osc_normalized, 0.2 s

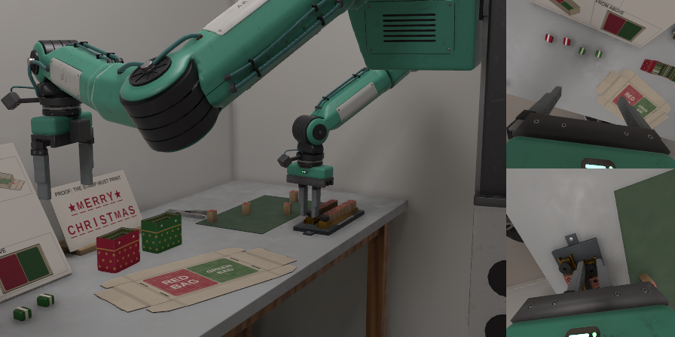R 355 -372 42, 0 0 -100, 96 -29 0, 23. L 593 303 234, 0 0 -100, 0 -100 0, 110. Base. Camera -117 1284 486, 35 -92 -19, -94 -35 -1

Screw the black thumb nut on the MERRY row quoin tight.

[0.019, -0.010, 0.000, 0.005, -0.001, -0.588, 0.70, 0.000, 0.000, 0.000, 0.000, 0.000, 0.000, -1.00, 0.000, 0.000, 0.000]
